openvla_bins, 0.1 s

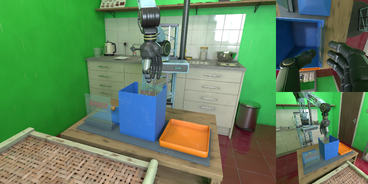R 66 -81 857, 5 90 43, 40 -42 81, 33, tips 0 -29 176, 30 27 178, 0 27 178, -30 27 178. Camera 470, 0 -95 -33

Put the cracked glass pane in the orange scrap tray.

127 132 130 128 128 128 44 128 132 128 128 124 128 128 126 128 128 124 128
